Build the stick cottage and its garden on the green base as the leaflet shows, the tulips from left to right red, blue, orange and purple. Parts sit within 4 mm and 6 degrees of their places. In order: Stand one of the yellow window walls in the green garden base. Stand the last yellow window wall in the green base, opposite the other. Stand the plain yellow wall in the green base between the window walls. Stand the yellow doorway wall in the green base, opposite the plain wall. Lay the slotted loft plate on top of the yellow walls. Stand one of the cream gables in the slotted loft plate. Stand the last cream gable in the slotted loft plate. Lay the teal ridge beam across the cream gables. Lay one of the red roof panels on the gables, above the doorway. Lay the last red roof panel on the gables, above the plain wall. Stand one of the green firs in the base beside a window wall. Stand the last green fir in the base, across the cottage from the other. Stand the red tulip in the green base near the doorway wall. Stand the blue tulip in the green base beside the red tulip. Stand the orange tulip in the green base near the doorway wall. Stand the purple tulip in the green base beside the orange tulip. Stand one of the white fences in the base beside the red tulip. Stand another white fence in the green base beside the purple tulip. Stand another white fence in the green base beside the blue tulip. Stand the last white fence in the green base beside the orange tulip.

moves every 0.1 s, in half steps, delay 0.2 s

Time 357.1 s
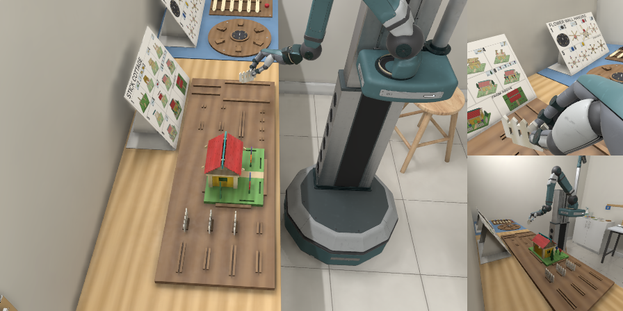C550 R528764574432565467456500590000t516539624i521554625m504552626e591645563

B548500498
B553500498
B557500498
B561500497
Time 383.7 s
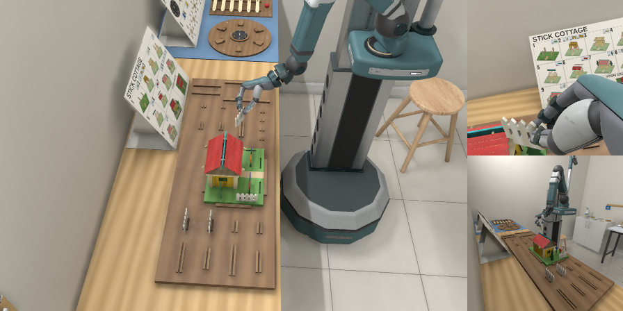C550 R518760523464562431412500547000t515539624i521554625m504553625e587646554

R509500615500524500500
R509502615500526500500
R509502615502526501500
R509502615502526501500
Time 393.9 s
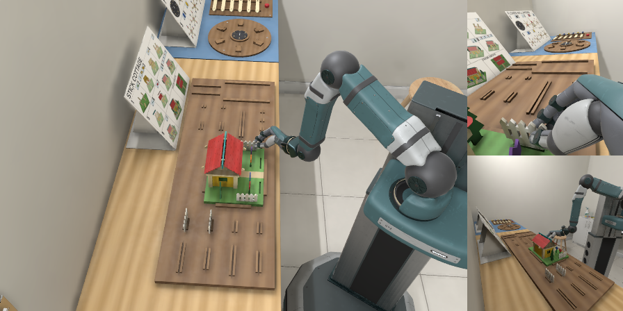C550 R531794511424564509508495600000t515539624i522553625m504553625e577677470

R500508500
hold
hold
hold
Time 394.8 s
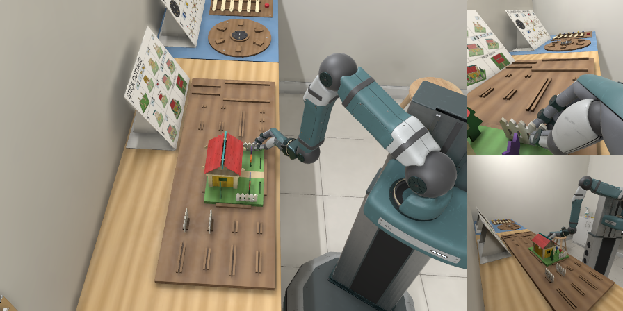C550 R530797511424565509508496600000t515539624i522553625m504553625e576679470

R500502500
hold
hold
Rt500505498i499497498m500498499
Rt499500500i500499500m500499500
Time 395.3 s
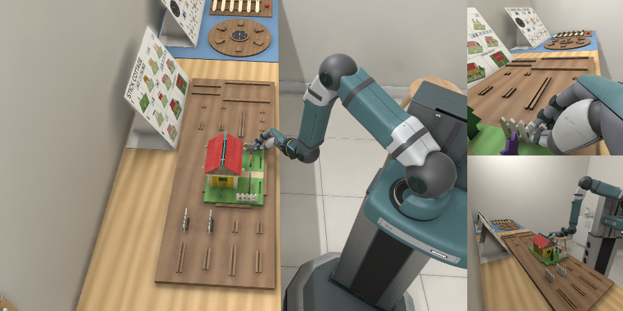C550 R531798511425565509508496600000t515538624i521553625m504553625e576679471

Rt500498500i500502500m500502500
Rt500496500i500504500m500504500
Rt500494500i500508500m500508500
Rm500507500
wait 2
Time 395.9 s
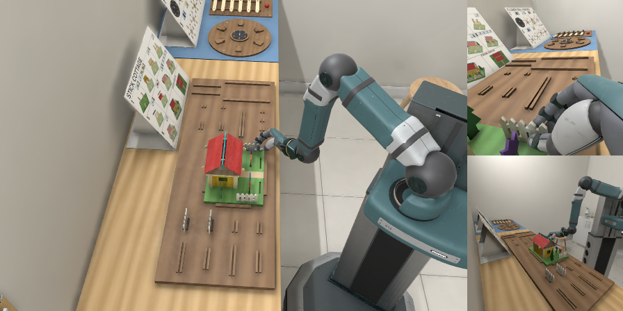C550 R531798511425565509508496600011t515533624i521559625m504559625e576679471

R500486500
R503464499
R504440498
R503422492501498498500
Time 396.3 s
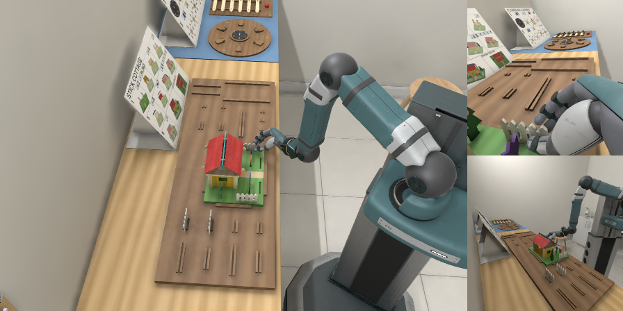C550 R531796511425565509508496600016t515531624i522562625m504562625e576678470

R495430468503492495500
R486456428510480490500
R480480402515470486500
R477488392516468484500
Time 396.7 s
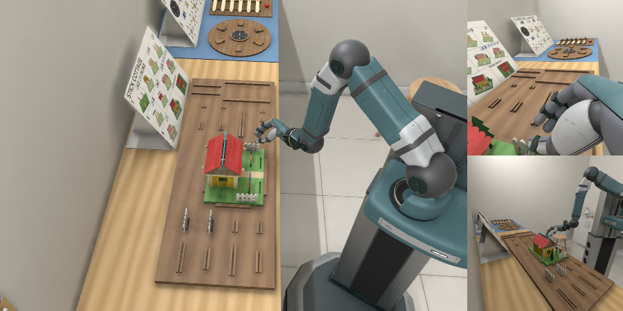C550 R531782507426567507504494600016t515531624i522562625m504562625e580665465

R477490392515466486500
R477490392516466487500
R474490395516466487500
R476490397515466488500
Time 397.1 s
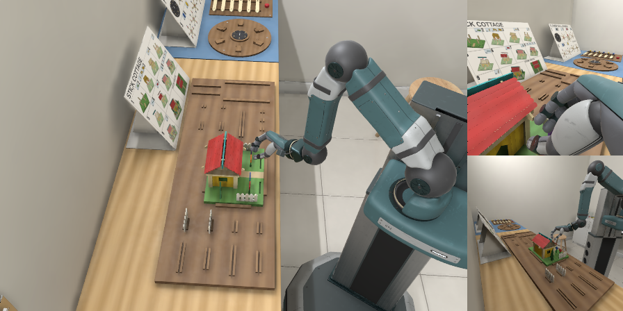C550 R527779485433575499480483597016t515531624i522562625m504562625e575660456

R476490397517466490500
R478490398517464490500
R478490401517464490500
R477490402516466491500
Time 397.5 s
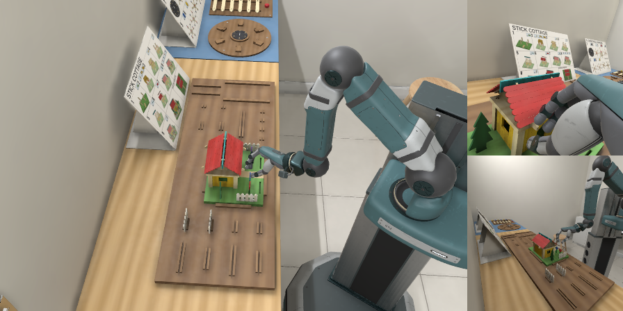C550 R523777464441580493456475586016t515531624i522562625m504562625e570656446

R482492423512472493500
R490496457
R497500486500496500500
R498500496
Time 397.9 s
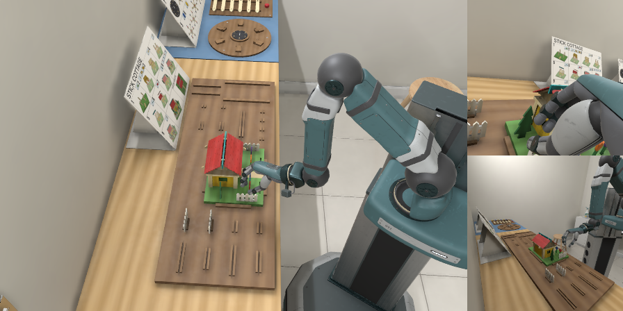C550 R520776448448585490437470572016t515531624i522562625m504562625e567653436

hold
hold
hold
hold
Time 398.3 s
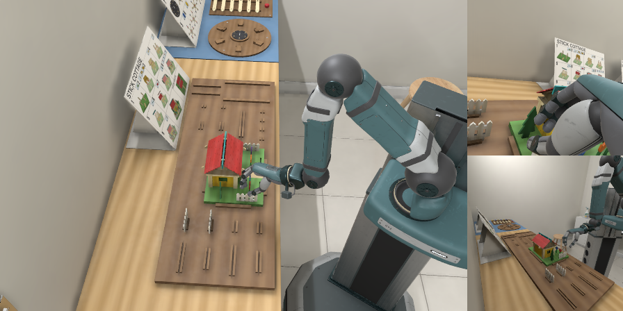C550 R520776447448585489437470571016t515531624i522562625m504562625e566653435

R498500499
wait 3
Rt500498500i499503500m500494497
hold
Ri499503500m500494497
Ri500503500m500494497
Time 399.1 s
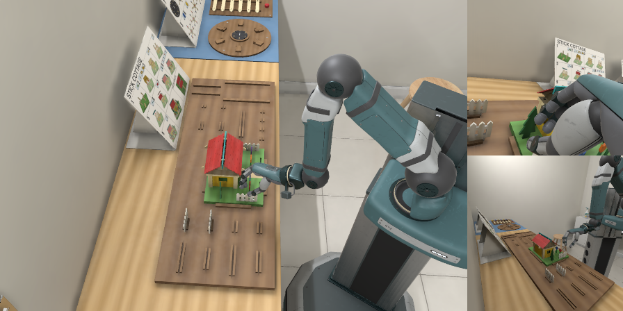C550 R519776447448584489437470571016t515530624i521563625m504559623e566653435

Ri500504500m500494497
Ri500504500m500494497
Ri500504500m500494496
Ri500505500m501495496
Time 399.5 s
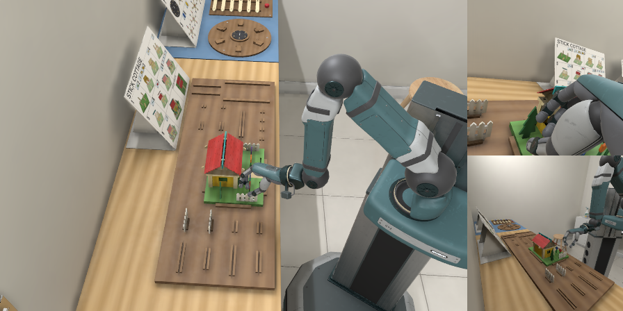C550 R519776447448584489437470571016t515529624i521567625m504552620e566653435

Ri500505500m501495496
Rm500495496
Rm500495496
Ri500501500m499495496
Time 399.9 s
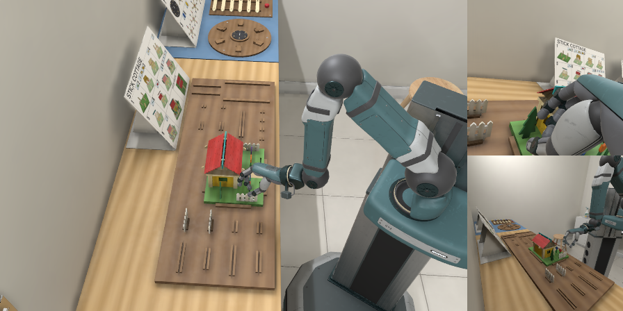C550 R519776447448584489437470571015t515529624i521574625m505545615e566653435

Rm499495496
R488508497507494497500m500495495
R461522483519480494500m500496495
R427542465535464488500m500496495
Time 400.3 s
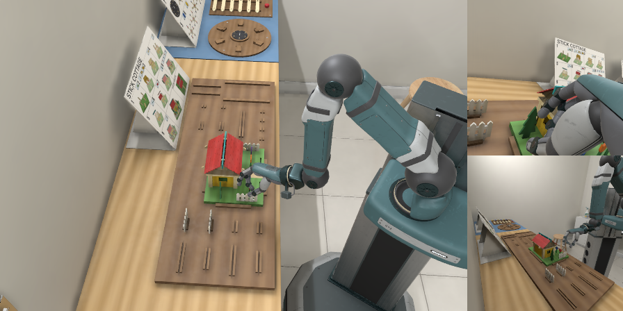C550 R519776447448585489437470571012t515529624i521575625m504538609e566653435

R404554449546452485500m501496495
R401558440551448486500m501496495
R414548442546454490500m501496495
R444530457531468494500m500496495
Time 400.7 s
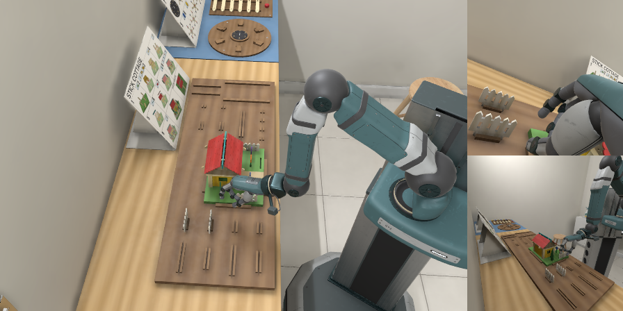C550 R507784441456590498421462547010t515529624i521575625m505533604e559660430

R474512478514486497500m500496495
R494502491
Rm500497495
R501500498500500500500m500497495
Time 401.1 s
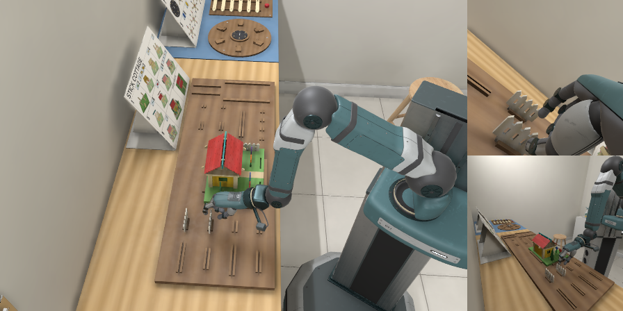C550 R494791433460591509411459518010t516528625i521575625m505531601e554667424

Rm500497495
Rm500497495
Rm500497495
Rm500497495
Rm500497495
R500502500m500497495
R501516498
R501536498m500498496
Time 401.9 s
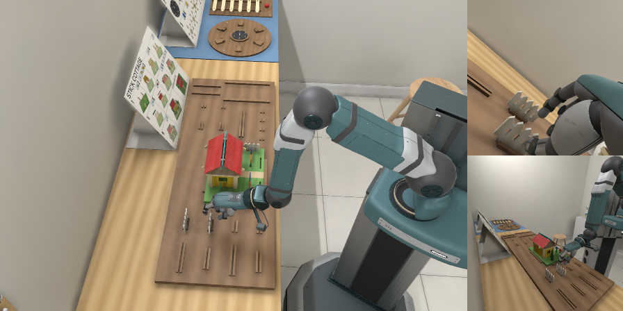C550 R494791433460591509411459518009t516528625i521575625m505528596e554667424

R501548498m500498496
R501546498499500502500
R501530498m501498496
hold
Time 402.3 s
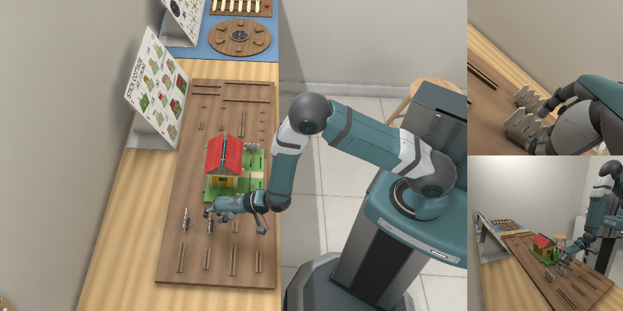C550 R494797433460591509410459518009t516528625i521575625m505528594e551673424

R500502500500500500500
Rm500498496
hold
hold
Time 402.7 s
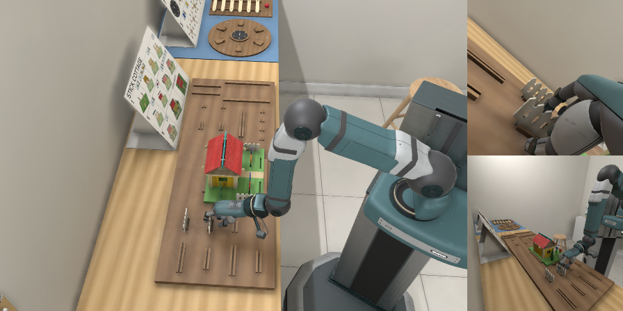C550 R495801432460591509411459518009t516528625i521575625m505528594e549677425

Rt498506500i500497501
Rt499512497
Rt500513496i500496500
Rt500513496i500495500m500499497
Rt500513495i500495499m500499496
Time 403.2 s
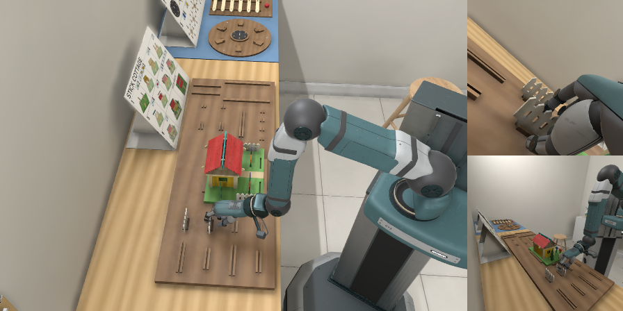C550 R495801432460591509411459518002t517533624i521573626m505527592e549677425

Rt500512495i500497500
Rt500512494m501499496
Rt500512494
Rt500511494m500499496
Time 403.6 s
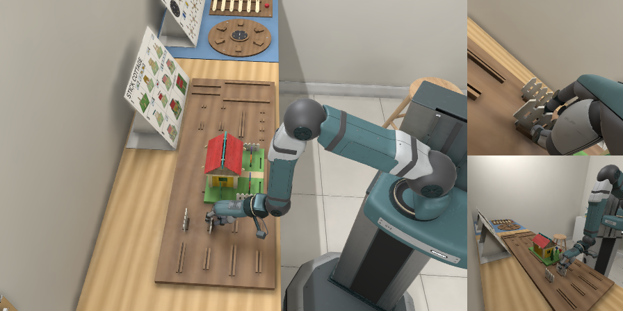C550 R495801432460591509411459518000t519545619i521568626m505528590e549677425

Rm500499496
Rt500507497m500499496
Rt498505499i500499499m500499496
R500496500t497505498i501499499
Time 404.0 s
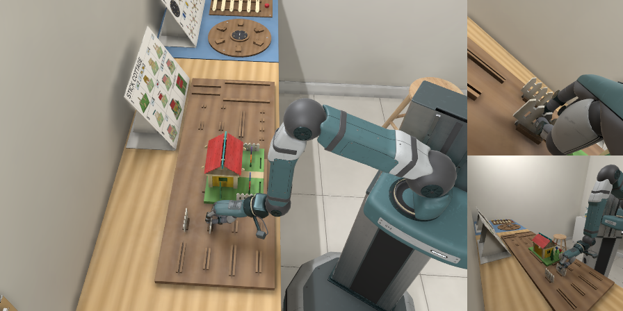C550 R495801432460591509411459518000t520553615i521568626m505528587e549677425

R500484500t496505498i501498499m500499496
R500466500i501496499
R500438500i500496500
R500414500t497504498i499497500m501499496
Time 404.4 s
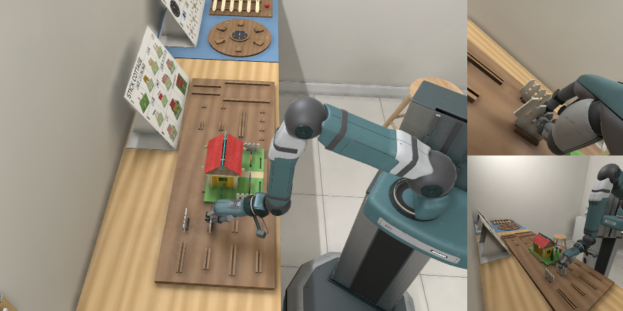C550 R495799432460591509411459518000t519555615i522568625m505529586e550676425

R500396500i498497500
R504396505
R521410522500506500500
R541432543500512500500
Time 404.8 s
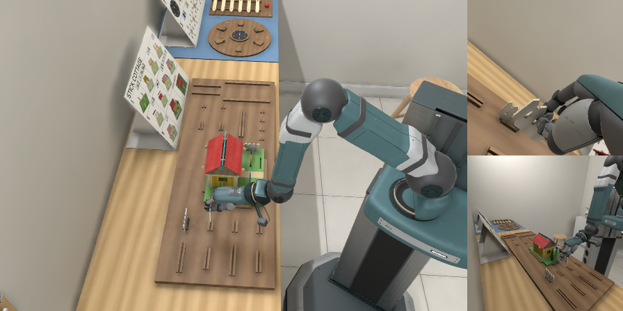C550 R495781432459591509411458518000t518555615i521568626m505530585e557661423

R559464562500516500500
R569488573500520500500
R574500579500522500500
R575500582501524498500
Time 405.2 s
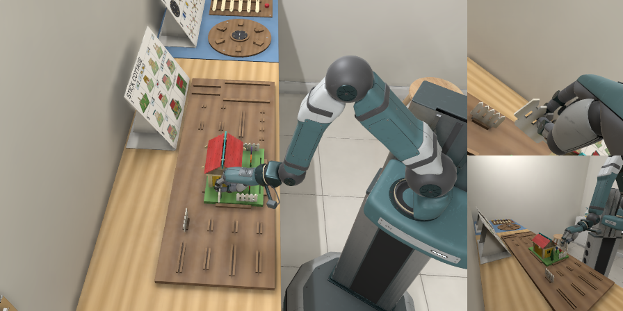C550 R504769442460591512413458526000t518555615i520568626m505530585e569647425

R576502583501524498500
R576502583500526500500
R575500582500526500500
R571500577501524498500
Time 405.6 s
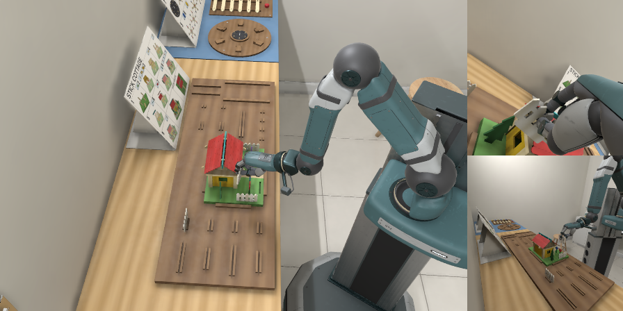C550 R518769456463591518417459539000t518555615i520568626m505530585e574645434

R547500551501516498500
R521502522
hold
hold
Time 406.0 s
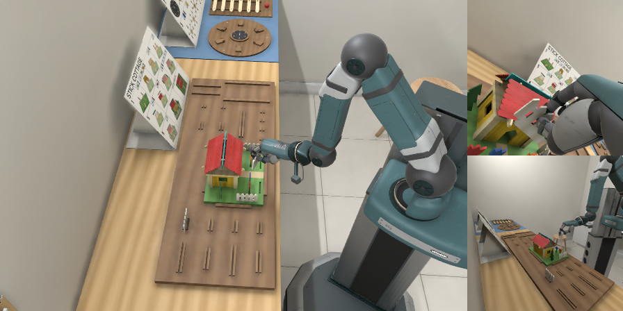C550 R531769470466591523425459552000t518555615i520568626m505530585e579645441

hold
hold
R499500502
R501500503
hold
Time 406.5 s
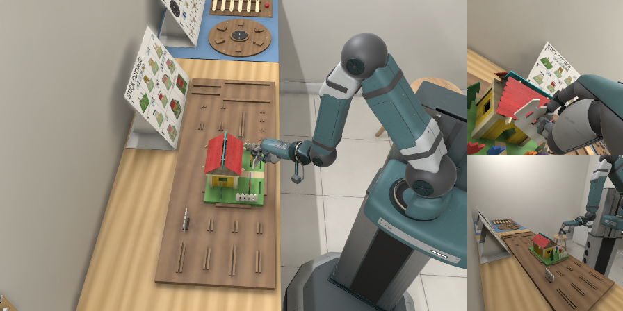C550 R532769471467591524425459552000t518555615i520568626m505530585e579645442

hold
hold
B498500503
B494500513
